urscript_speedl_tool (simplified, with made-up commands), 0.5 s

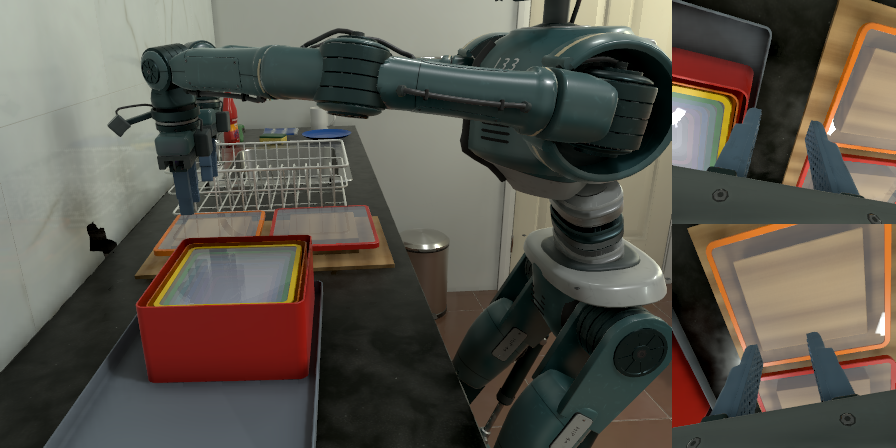R -249 251 1028, 1 100 -7, -3 7 100, 40. L -242 252 847, 0 99 10, -4 -10 99, 40. Base. Camera 415, -1 33 94, 100 3 0

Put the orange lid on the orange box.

right: speedl(in_tool([0.006, 0.012, -0.002, 0.01, 0.00, 0.00]), a=5)
right: rq_move(163)
left: speedl(in_tool([0.005, 0.013, 0.000, -0.01, -0.01, 0.00]), a=5)
left: rq_move(162)
set_base([0.000, 0.000, 0.000])
